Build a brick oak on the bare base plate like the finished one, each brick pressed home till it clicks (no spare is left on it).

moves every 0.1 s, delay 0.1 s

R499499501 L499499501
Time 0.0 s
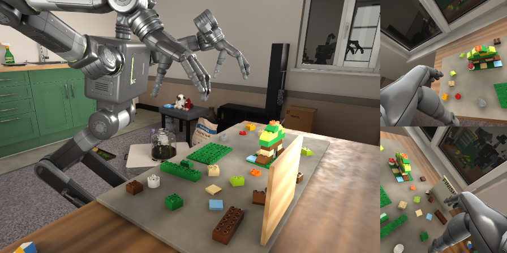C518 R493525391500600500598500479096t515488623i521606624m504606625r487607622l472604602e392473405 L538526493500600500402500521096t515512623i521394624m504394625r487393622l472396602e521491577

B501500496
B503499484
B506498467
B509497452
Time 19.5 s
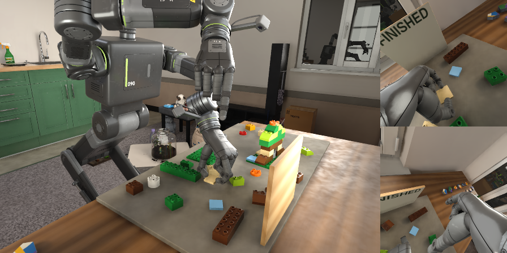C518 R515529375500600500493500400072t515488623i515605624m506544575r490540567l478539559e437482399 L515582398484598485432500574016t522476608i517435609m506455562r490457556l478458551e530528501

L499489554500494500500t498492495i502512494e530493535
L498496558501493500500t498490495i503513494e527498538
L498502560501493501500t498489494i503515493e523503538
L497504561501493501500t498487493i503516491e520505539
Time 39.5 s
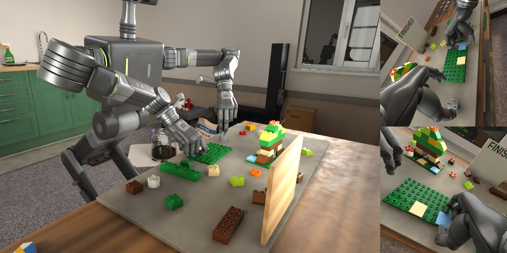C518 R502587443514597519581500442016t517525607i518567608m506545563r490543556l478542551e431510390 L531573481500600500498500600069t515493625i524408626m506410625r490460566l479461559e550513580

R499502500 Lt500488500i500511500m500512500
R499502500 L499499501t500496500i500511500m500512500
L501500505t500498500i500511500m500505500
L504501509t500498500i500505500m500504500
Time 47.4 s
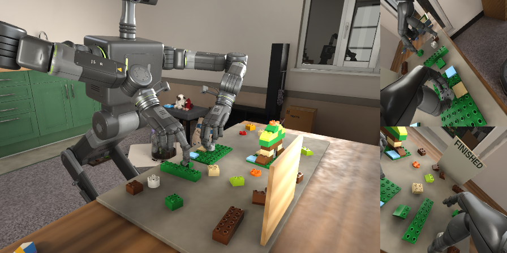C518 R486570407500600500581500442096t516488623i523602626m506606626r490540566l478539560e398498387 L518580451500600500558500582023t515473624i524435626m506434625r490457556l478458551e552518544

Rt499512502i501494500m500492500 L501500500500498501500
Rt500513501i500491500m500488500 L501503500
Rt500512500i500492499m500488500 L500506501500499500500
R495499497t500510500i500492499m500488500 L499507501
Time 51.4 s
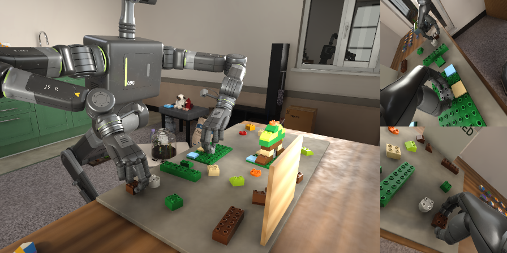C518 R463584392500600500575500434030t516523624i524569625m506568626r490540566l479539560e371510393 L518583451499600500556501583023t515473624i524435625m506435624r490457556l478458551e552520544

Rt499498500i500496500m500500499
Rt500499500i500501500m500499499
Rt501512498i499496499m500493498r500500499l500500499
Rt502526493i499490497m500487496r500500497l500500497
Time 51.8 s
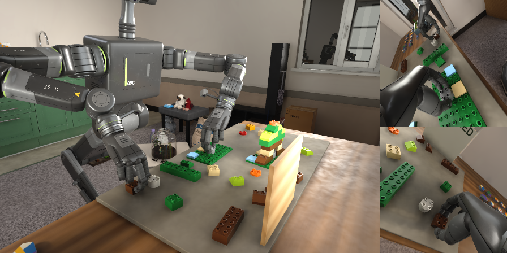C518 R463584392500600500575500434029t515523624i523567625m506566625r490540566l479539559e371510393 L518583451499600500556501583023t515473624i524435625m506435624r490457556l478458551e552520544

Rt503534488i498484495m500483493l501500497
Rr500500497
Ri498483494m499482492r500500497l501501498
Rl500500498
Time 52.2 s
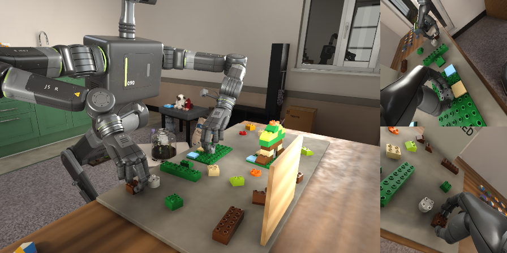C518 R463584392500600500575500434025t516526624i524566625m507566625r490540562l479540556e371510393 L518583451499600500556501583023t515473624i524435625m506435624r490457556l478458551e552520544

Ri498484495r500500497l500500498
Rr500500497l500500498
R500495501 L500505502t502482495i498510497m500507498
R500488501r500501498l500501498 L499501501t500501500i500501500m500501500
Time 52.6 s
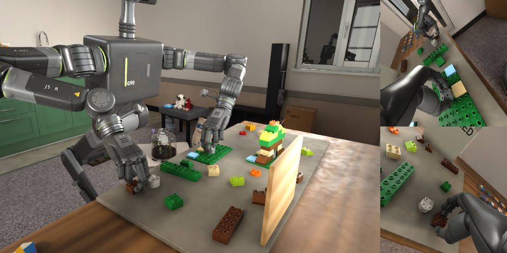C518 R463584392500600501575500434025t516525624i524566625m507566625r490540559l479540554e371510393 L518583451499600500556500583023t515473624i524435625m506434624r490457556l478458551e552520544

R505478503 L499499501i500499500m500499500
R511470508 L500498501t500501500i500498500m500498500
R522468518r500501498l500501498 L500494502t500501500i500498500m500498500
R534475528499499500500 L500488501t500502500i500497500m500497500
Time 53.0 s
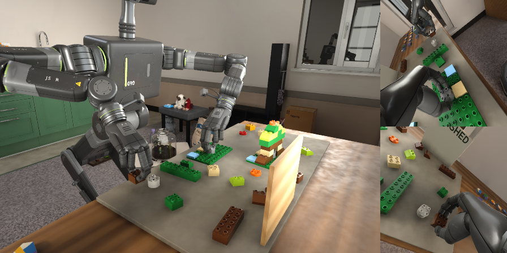C518 R468574395500600501575500434025t516525624i524566625m507566625r490541557l478541552e374508392 L518582451499600501556500583029t514476625i524432626m506432625r490457556l478458551e552519544

R542485537499498500500 L505483496499496500500t501508500i500492500m500492500r500500503l500501503
R544497544500496500500r499502499 L516481486499489501500t501506500i500493500r500501504e501487496
R543504549500495500500e572489493 L528481474498481501500t500503500m500496501r500502507l501502506e500486491
R541507551500495500500e574492499 L536482464497474501500i499499500l500501503e498487484
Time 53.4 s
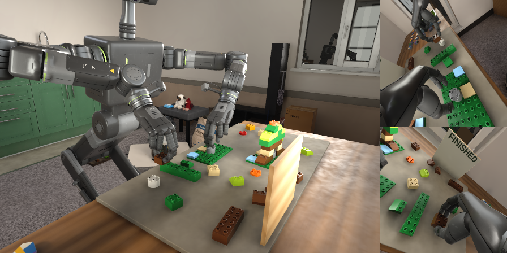C518 R485571411500600500578500438025t516525624i524566625m507566625r490543556l478542551e400503387 L524575445499600499544502590042t515482625i524425626m506425625r490459560l478459554e552515542

R540506551500496500500e574495506 L540483459496470501500r500499503l500500503e496487480
R541506551500497499500e573500512 L541486458495467500500r500500502l500500502e494487476
R540505549500498499500e569502517 L541489459495466500500r500500502e492488473
R538507546e564505522 L541491461494466499500r500501502
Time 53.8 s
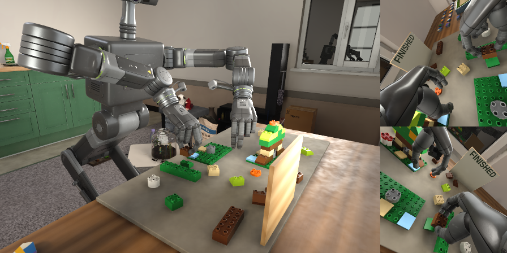C518 R502574431500600500581500441025t516525624i524566625m507566625r490543556l478542551e429501391 L540570428499600493502507600041t515481625i523425626m506425626r490459564l478460558e550510533

R532509539e553508522 L545495464495466498500l500500501
R524511529e538509518 L549497468495466497500
R514511518 L552502471495467497500
R507508508 L552506474495469497500l501501501
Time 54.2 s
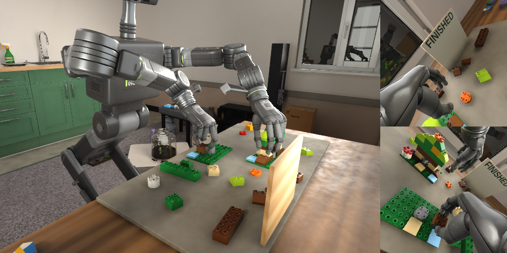C518 R512578443500600500581500441025t516525624i524566625m507566625r490543556l478542551e446504398 L560568414506599487457514589041t515481625i523425626m506425626r490460566l478460559e545509520

R502505503 L543513480497474497500
R500502501 L530517487498481498500
R499501501 L517518493499487498500
L508514498499493498500
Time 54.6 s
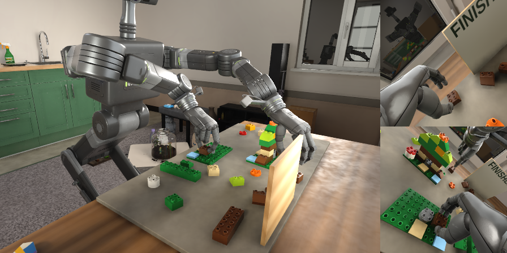C518 R513580444500600500581500442025t516525624i524566625m507566625r490543556l478542551e447506398 L574574407511598487434517573041t515481625i523425626m506425626r490460566l479461560e538515509

L502508500499496499500
L500504501
hold
hold
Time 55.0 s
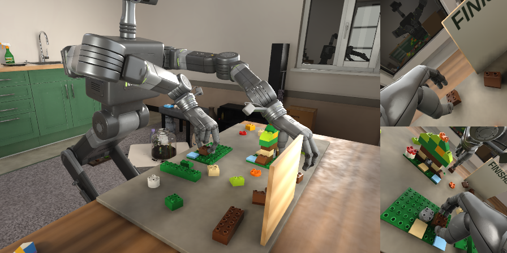C518 R513580444500600500581500442025t516525624i524566625m507566625r490543556l478542551e447506398 L574577407513598486431519570041t515481625i523425626m506425626r490460566l479461560e537517508

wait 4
R499499501
hold
hold
hold
R500499502500498500500 L500504501
R501499503500496500500 L500509502500500499500
R502501503 L499515502
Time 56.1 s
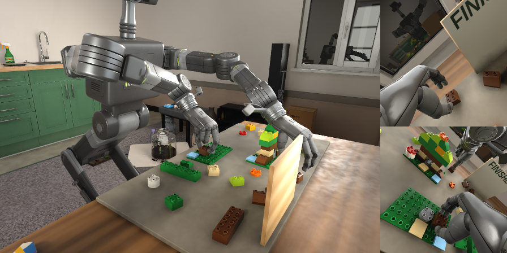C518 R513580444500600500582500443025t516525624i524566625m507566625r490543556l478542551e447506398 L574578407513598486432519571041t515481625i523425626m506425626r490460566l479461560e537518507

R501502502 L499516501e496508495
R500503502500499500500 L500513501
R500503502 L500508501t500496500i500504500m500504500
R499504501 Lt500494500i500506500m500506500
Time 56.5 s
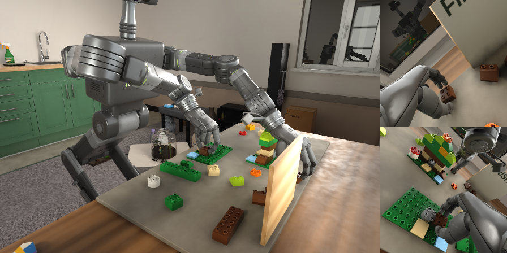C518 R513581444500600500584500445025t516525624i524566625m507566625r490543556l478542551e447507398 L574584407513598486432519571041t515481625i523425626m506425626r490460566l479461560e536521506

R499506501 L499502501i500506500m501506500
R499508500 Lt501494500i500506500m501506500
R499510500 Lt501494500i500506500m500506500
Lt501499500i500506500m500506500
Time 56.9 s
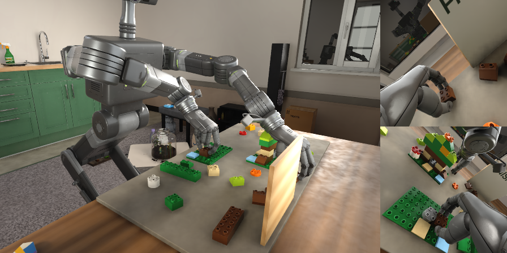C518 R514583445501600500584499445025t516525624i524566625m507565625r490543556l478542551e448508398 L574585407513598486432519571030t514478625i523432626m507433626r490460566l479461560e536521506

Lt501491498i500504499m500504498
Lt502478494i499509497m499509496r500500498l500500498
Rt502532488i499486496 Lt503465488i498514495m499514493r500500497
Lt504464486i498515494m499515493l501500497
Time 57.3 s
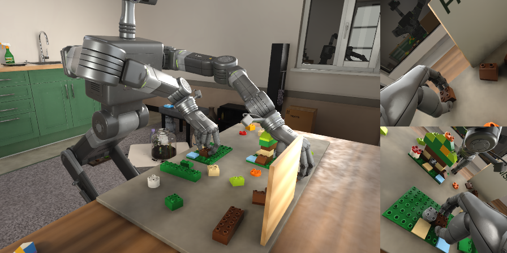C518 R514583445501600500584499445025t516525624i524566625m507565625r490543556l478542551e447508398 L574585407513598487432519571027t515477625i524435626m506435625r490460565l479461559e535521506

R498505501t501517496i499493498m499491497 Lt504464486i498517494m499516493r500500497
R499501501t500501500i499500500m500499500 Lr500500497l501499497
R499499501t500499500i499501500m500501500 Lt504465487
R499498501t500499500i500501500m500501500 Lr500500497l500500498
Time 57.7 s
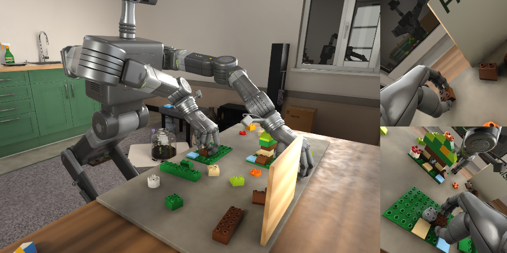C518 R514583445500600500584500445028t516523624i524567625m506566625r490543556l478542551e448508398 L574585407513598487432519571026t514476624i524435625m506435625r490460561l479460555e536521506

R499494501t500499500i500502500m500502500 Ll500500498
R499487501t500498500i500502500m500502500e499489500 Lr500499497l500500498
R498480493500496500500t500495500i500507500m500507500r500498504l500499503
R495477481500490500500i500505500r500499504 Ll500499498
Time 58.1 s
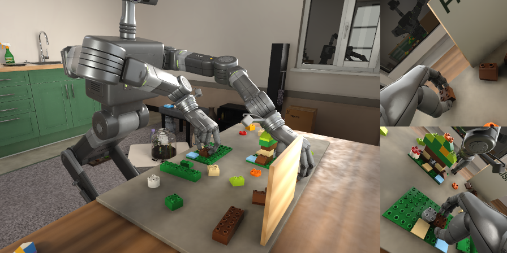C518 R513580444500600500584500446032t516522624i524569625m507569625r490543556l478542551e446505398 L574585407513598487432519571026t514476624i524435625m506435625r491459558l479460553e536521506

R493477469500485500500t499498500i500504500r500498507l501498506 Lr499499499
R492480464500481500500l501499503
R493484462500480500500r500500504e453489485 L500500501
R494489462500480500500r500500502l500500502e456492488 L500498501i497517494r500499499l500499499
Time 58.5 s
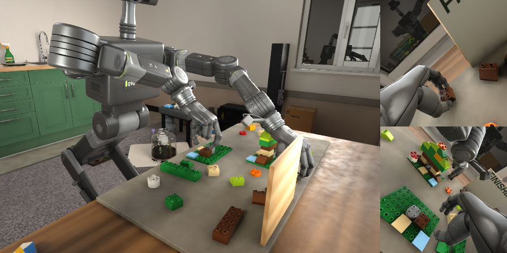C518 R511572432500600500594500465041t515518624i524574625m507574625r490541563l479540556e428499390 L574585407513598487432519571026t514476624i524435625m506435625r490458557l479459551e536521506

R491490463500480500500r500500502e459492492 L499493502
R487489463500480500500r500500502 L499486502
R485490467500482500500r500500502l500500502 L492478505
R486498473499485500500 L480474511
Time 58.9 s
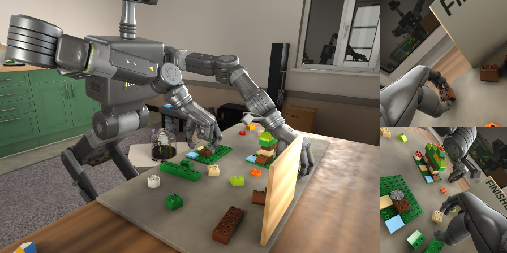C518 R507567417500600501600500492041t515519624i524574625m507574625r490541565l478540558e411497388 L574582407513598486432519571026t514476624i523435625m506435625r490458556l478458550e537518508

R490504482499489500500l501500501 L469472517
R495507491499493500500 L460474522e514475521
R498507498500496500500 L455480526e512477520
R499504500 L453485529501499501500e509481518
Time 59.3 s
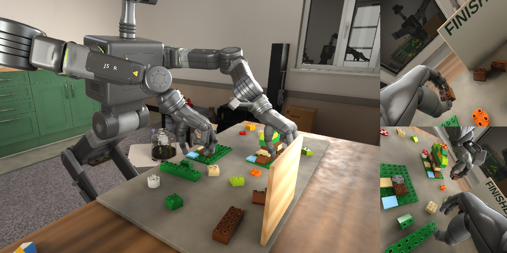C518 R503569410500600500600500505041t515519624i524574625m507574625r490541566l479540559e407499387 L561571414514598486432520571026t514476624i523435625m506435625r490458556l478458550e543508517

R499502501 L456491534501495501500e507488515
L459497539501490501500e506492514
L464503545500488500500e506497513
L467505548500489500500e505498512
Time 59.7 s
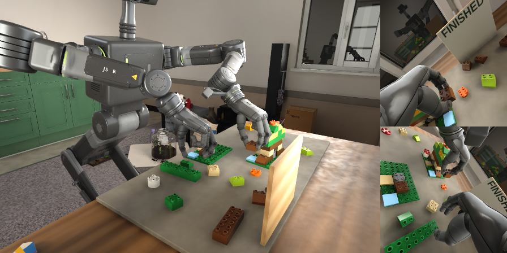C518 R503570410500600500600500506041t515519624i524574625m507574625r490541566l479540559e406500387 L544569428514598487426519564026t514476624i523435625m506435625r490458556l478458550e546505523

L469504549501492500500e506498515
L469502548e506498516
L469504547501499501500e506500516
L471510543e505505512
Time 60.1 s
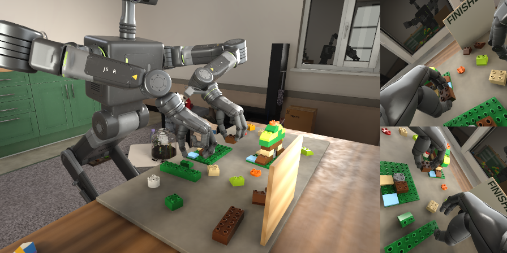C518 R503570410500600500600500506041t515519624i524574625m507574625r490541566l479540559e407499387 L532570447516598488421520557026t514476624i523435625m506435625r490458556l478458550e549504530

L476517534e503511506
L484523522e501515500
L491521512e500515498
L496516506e500510497
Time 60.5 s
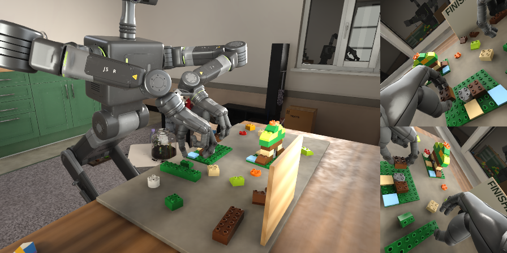C518 R503570410500600500600500506041t515519624i524574625m507574625r490541566l479540559e407499387 L523577459515598489420519558026t514476624i523435625m506435625r490458556l478458550e549509531

L499508502
L500504501
L500501501
hold
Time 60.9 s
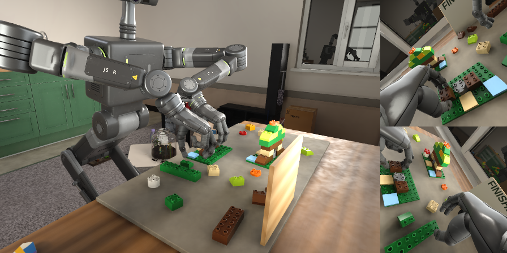C518 R503570410500600500600500506041t515519624i524574625m507574625r490541566l479540559e407500387 L523581459515598489420519558026t514476624i523435625m506435625r490458556l478458550e549510530

hold
L500500498501501500500
L500500495501502501500
L500500495
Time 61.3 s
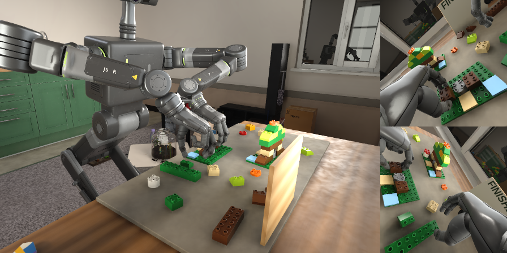C518 R503570410500600500600500506041t515519624i524574625m507574625r490541566l479540559e407500387 L523581458515598490421518559026t514476624i523435625m506435625r490458556l478458550e549510530

L499501498
L499503501t503465487m500516493r500499500
L500504501
L500505501
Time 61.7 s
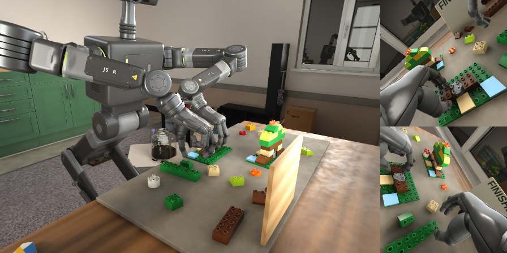C518 R503570410500600500600500506041t515519624i524574625m507574625r490541566l479540559e407500387 L523582457514598490421517559026t514476624i523435625m506435625r490457556l478458550e549511529

L500506502
L500509502
L500511502
L500512502
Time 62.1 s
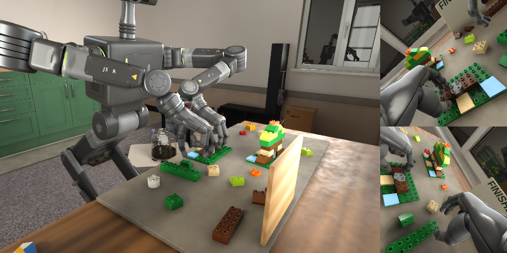C518 R503570410500600500600500506041t515519624i524574625m507574625r490541566l479540559e407500387 L523583457514598489421518559026t514475624i523435625m506435625r490457556l478458550e549512529

hold
hold
L501508502t502482496i499509498m500509497
L500504502t500501500i500501500m500501500
L500502501i500499500m500499500
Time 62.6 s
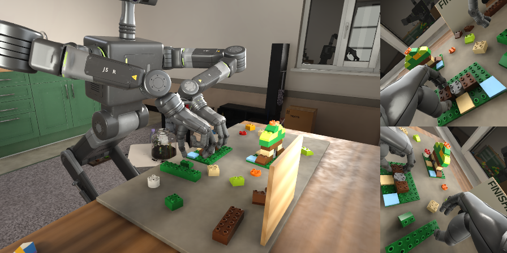C518 R503570410500600500600500506041t515519624i524574625m507574625r490541566l479540559e407500387 L523583457514599490421517559027t514475624i523434626m506434626r490457556l478458550e549512529

L500501501t500502500i500499500m500499500
L500498502t500502500i500498500m500498500
L500493502t500503500i500498500m500498500e500493501
L499487502501500502500t501504500i500495499m500495499r500502503l501502502e500488502
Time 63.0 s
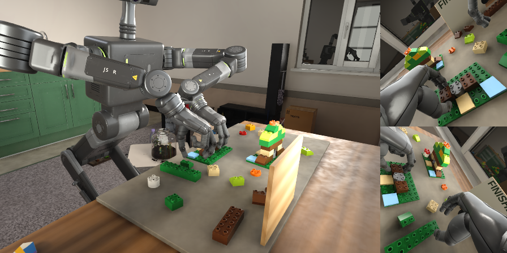C518 R503570410500600500600500506041t515519624i524574625m507574625r490541566l479540559e407500387 L523582457514599490421517559032t513478624i523431626m506431626r490457556l478458550e549511529

L498483502502500504500t502497501i500504500m500504500r500503510l501503509
L497487503503500505500t502494500
L496493504504500505500t501489500i500504500m500505500
L495497505504500505500t500494500i500505500m500505500
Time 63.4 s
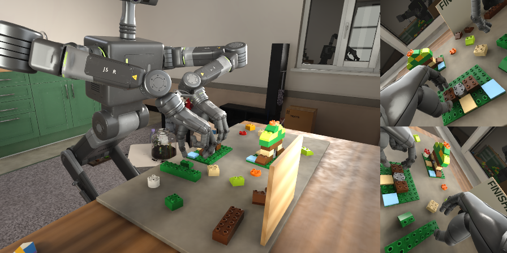C518 R503570410500600500600500506041t515519624i524574625m507574625r490541566l479540559e406500387 L521577458508600494420510560025t515474624i523434626m506435626r490460566l479461559e550507531

L495498505503500505500t500496500
L496499505503500505500t500496499i500504499m500504499
L497500503503500504500t501483495i499509497m499509496r500500498l500499498
L499501502502500503500t500498499i500501499m500501499r499500500l500499500
